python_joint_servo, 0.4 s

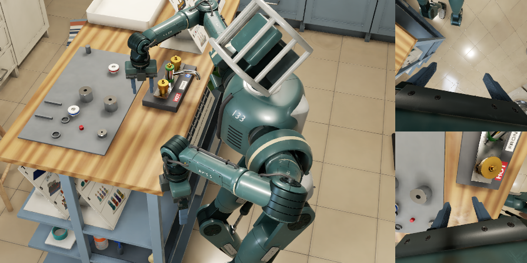R joints 88 93 -88 122 -90 90 128, 327 -413 112, 0 0 -100, -99 16 0, 51. L joints -26 128 45 123 125 -82 53, 343 237 257, 0 0 -100, 0 100 0, 110. Torso joints 404. Base. Camera 529 1164 1485, -18 -68 -71, -97 25 0
right.servo_j([1.530, 1.621, -1.529, 2.122, -1.569, 1.570, 2.232])
right.gripper.move(0.051)
left.servo_j([-0.457, 2.226, 0.793, 2.143, 2.178, -1.439, 0.931])
left.gripper.move(0.110)
torso.move(0.404)
base.move(0.000, 0.000, 0.000)

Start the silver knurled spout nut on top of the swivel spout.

right.servo_j([1.491, 1.409, -1.529, 1.986, -1.597, 1.537, 1.997])
